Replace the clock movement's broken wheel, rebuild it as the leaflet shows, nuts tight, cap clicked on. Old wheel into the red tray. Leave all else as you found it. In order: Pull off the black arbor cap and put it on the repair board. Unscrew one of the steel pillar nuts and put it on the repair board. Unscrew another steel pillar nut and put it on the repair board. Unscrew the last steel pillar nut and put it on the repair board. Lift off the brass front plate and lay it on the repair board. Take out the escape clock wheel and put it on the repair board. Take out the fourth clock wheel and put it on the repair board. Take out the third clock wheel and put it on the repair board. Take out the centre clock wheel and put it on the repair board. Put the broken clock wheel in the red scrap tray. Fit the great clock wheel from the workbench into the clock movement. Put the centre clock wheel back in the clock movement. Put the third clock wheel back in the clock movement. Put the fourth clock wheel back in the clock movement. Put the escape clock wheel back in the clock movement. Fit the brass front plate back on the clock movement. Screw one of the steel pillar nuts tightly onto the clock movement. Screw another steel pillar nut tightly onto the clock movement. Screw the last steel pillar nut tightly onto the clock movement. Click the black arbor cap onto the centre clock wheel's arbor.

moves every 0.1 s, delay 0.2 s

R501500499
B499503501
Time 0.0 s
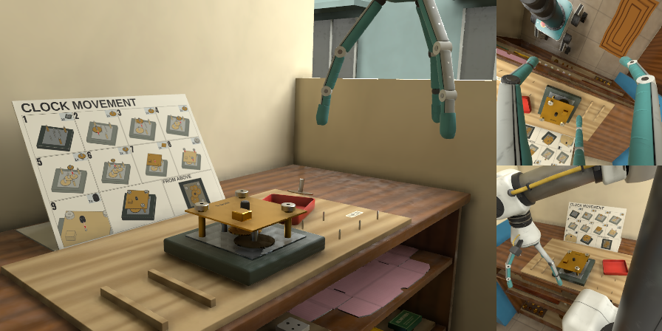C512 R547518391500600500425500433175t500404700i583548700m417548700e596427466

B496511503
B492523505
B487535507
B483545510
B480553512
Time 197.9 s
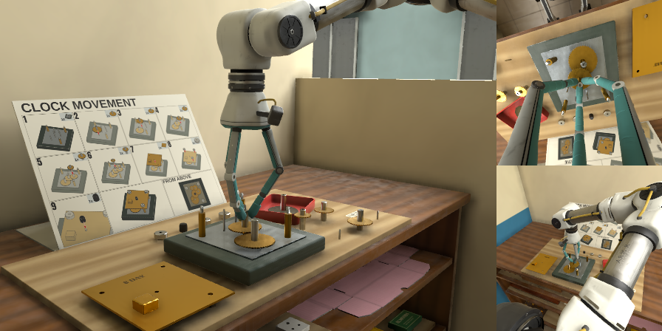C512 R499562438499600500400499495007t500491699i510506700m492505700e579458470

hold
R500500499
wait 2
R500500499500499500500t500503499i495497498m504498498
R500500499500498500500t500500501i499500500m500500501
R500500499500497500500t500499500i501500500m499501500
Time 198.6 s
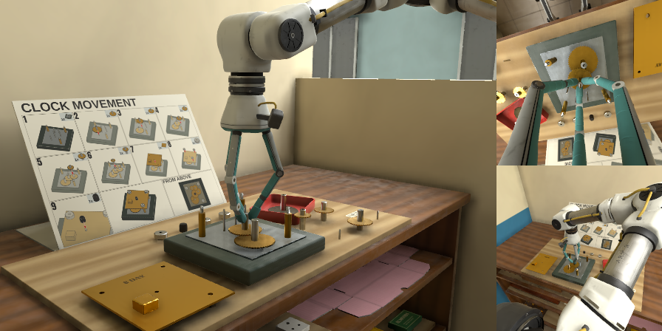C512 R499563438499600500400499494007t500491699i510506700m492505700e579458470

R500499499500497500500t500498500i502501500m499501500
Rt500498499i502501500m498501499
R500496498t500497500i502501500m498502500
R500492498t500493500i505503500m493504500e501495498
R500485498500499500500i504502499
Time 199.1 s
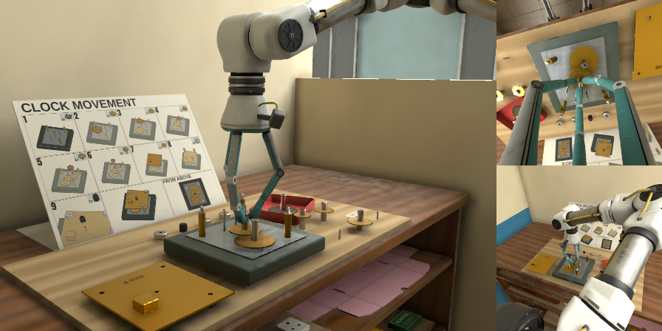C512 R499563438499600500400499491012t500488699i512507700m490506700e579459471

R501477499500495500500
R502471499500490499500m499500500
R507470503500486500500
R515474506500485500500
R526482512500482500500e529496512
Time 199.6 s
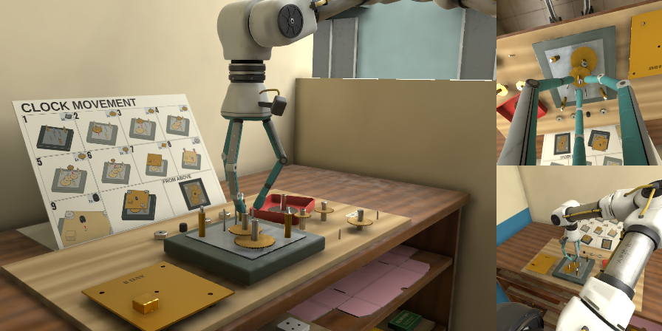C512 R499555438500600500401500485024t500482700i516509699m484510700e582455470

R537488518501479499500e539499517
R549494525501474499500e551504522
R558497529500470499500e560510525
R564499533500467499500e569514525
R565499533500466500500e572516521
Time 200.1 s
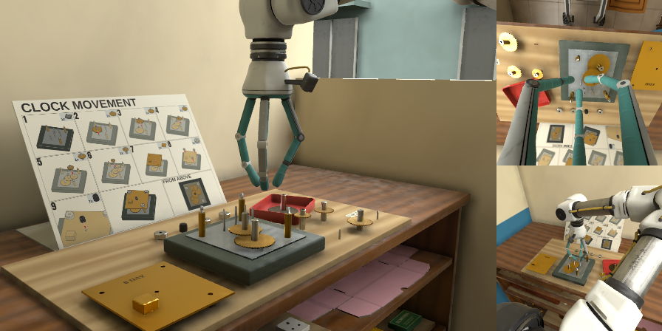C512 R512549445500600500410500457024t500482700i516509699m484509700e599455477

R564499532500467500500
R560500529500469499500
R553501526501472499500
R545502522501476499500
R538506518501479499500
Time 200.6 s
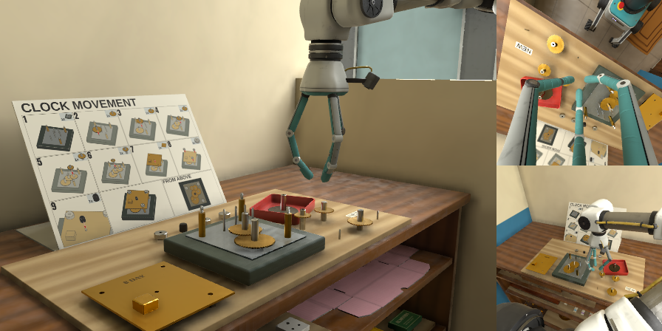C512 R538549459499600500438499421024t500482700i516509699m484509700e628463485

R532510515501482499500e536518501
R526516512500483499500e529518501
R521521510500484499500e523517501
R515527507500484499500
R511532504501484500500
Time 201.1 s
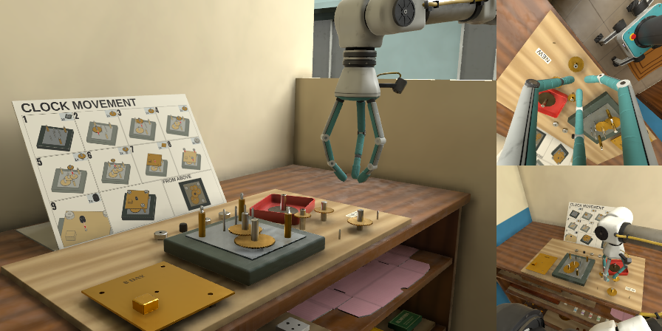C512 R552553466499600500463500407024t500482700i516509699m484509700e642470485

R506535502501485500500
R503534500501486500500
R501528499500491500500
R500520499
R500511499
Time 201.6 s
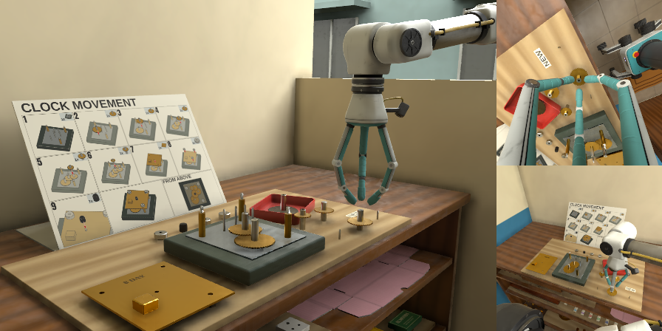C512 R556566468500600500484500401024t500482700i516509699m484509700e644477487

hold
hold
hold
hold
Rt500505500i496498500m505497500
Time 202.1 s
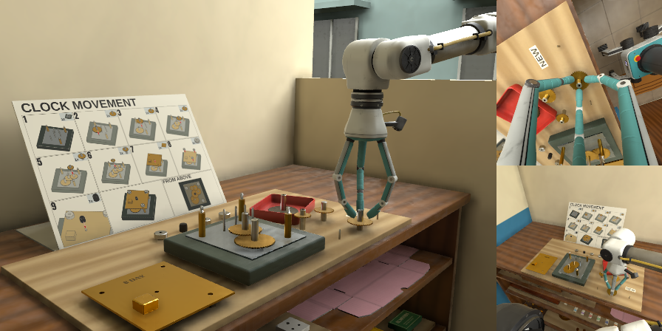C512 R556570469500600500486500401024t500482700i516509699m484509700e643479487

hold
Rt500505500m505497499
Rt500505500i496498500m505497499
Rt500505500i496498500m505497500
Rt500505500i496498500
Rt500500499i496498500m499500500
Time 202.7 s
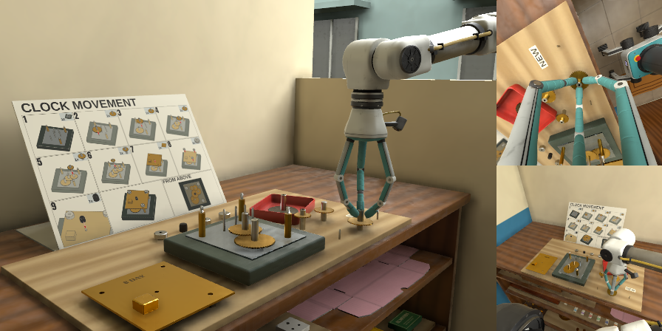C512 R556570469500600500486500401010t500489700i510506699m491506700e643479487

Rt500503499i498498499m504497498
Rt500508497i493496497m510494496
Rt500507498i496497498m509495497
Ri495497498
hold
